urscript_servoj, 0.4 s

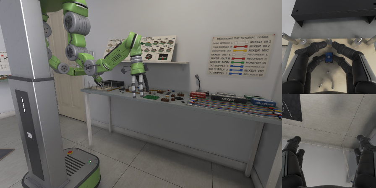R joints 92 -9 57 75 123 144 18, 64 -649 952, -1 -20 -98, 98 21 -5, 126, tips 18 -74 147, 18 74 147, -18 74 147, -18 -74 147. L joints -5 -4 40 53 153 53 -95, 681 181 822, 71 9 -70, 2 -99 -12, 10, tips 18 13 146, 18 -13 147, -18 -14 146, -18 13 146. Torso joints 730. Base. Camera -529 -930 1107, 87 42 -24, 44 -90 2
servoj([1.6112, -0.1579, 0.9973, 1.3013, 2.1518, 2.5107, 0.3227]) # right
rq_move(0) # right
set_thumb([0.018, -0.074, 0.147]) # right
set_index([0.018, 0.074, 0.147]) # right
set_middle([-0.018, 0.074, 0.147]) # right
set_ring([-0.018, -0.074, 0.147]) # right
servoj([-0.0934, -0.0627, 0.7002, 0.9315, 2.6716, 0.9276, -1.6599]) # left
rq_move(235) # left
set_thumb([0.018, 0.013, 0.146]) # left
set_index([0.018, -0.013, 0.147]) # left
set_middle([-0.018, -0.014, 0.146]) # left
set_ring([-0.018, 0.013, 0.146]) # left
set_torso([0.730])
set_base([0.000, 0.000, 0.0000])

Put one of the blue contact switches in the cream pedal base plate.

servoj([1.6102, -0.1572, 0.9966, 1.3009, 2.1515, 2.5103, 0.3237]) # right
servoj([-0.0829, -0.0593, 0.7094, 0.9238, 2.7156, 0.9532, -1.7011]) # left
rq_move(236) # left
set_thumb([0.018, 0.013, 0.147]) # left
set_middle([-0.018, 0.001, 0.141]) # left
set_ring([-0.018, 0.000, 0.141]) # left
set_base([0.000, 0.000, 0.0002])
